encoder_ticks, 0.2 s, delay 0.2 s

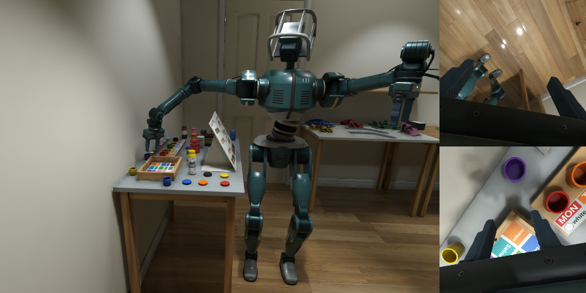R joints 85 119 -117 82 -101 59 -84, 72 -738 874, -15 -22 -96, -80 59 -1, 53. L joints 110 41 -95 76 102 -102 -100, 534 269 1161, 0 1 -100, 71 -71 0, 110. Torso joints 445. Base. Camera 1358 -257 1299, -95 -7 -29, -8 100 2
3016,3401,721,2978,903,2725,1092,53,3298,2519,972,2908,3208,886,906,110,445,0,0,2048

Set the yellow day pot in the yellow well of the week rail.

3060,3248,695,2848,955,2706,928,53,3298,2519,972,2908,3208,886,906,110,445,0,0,2048
